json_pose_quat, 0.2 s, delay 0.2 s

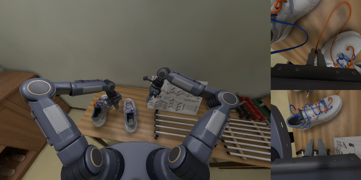R 431 -90 997, -22 36 -91, 93 -19 -30, 13. L 429 149 893, -16 -12 -98, 65 -76 -2, 7. Base. Head 0 49. Camera 52 0 1538, 66 0 -75, 0 -100 0
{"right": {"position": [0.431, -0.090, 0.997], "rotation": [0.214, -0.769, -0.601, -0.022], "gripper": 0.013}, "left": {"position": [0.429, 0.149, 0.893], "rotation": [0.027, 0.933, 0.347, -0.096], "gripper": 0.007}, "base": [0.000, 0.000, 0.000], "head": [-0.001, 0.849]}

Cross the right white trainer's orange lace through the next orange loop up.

{"right": {"rotation": [0.214, -0.770, -0.601, -0.021]}, "left": {"position": [0.417, 0.141, 0.925], "rotation": [0.027, 0.872, 0.483, -0.076], "gripper": 0.000}, "head": [0.001, 0.849]}
